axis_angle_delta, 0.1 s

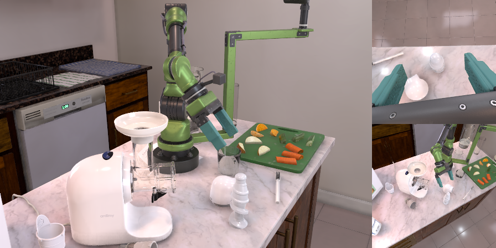R 381 30 1303, 43 47 -77, 76 -65 3, 94. Camera 1211 -335 1674, -90 28 -35, 30 95 -1

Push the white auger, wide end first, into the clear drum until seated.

position: 0.6 1.4 -4.2; rotation: 0.41 0.43 0.80 1.9
